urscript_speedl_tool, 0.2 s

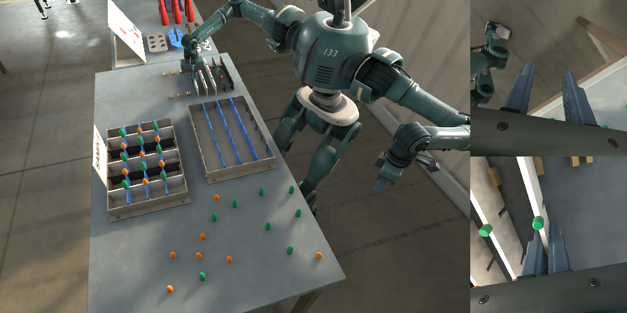R -208 868 1237, -1 100 0, -96 0 -29, 4. L 442 723 498, -1 100 0, -58 0 -81, 32. Base. Camera 898, 0 76 65, 100 0 0

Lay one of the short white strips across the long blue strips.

speedl(in_tool([0.006, -0.002, -0.177, 0.01, 0.00, 0.08]), a=5) # right
rq_move(255) # right
speedl(in_tool([0.000, 0.000, 0.000, 0.00, 0.00, 0.00]), a=5) # left
rq_move(181) # left
set_base([0.000, 0.000, 0.00])
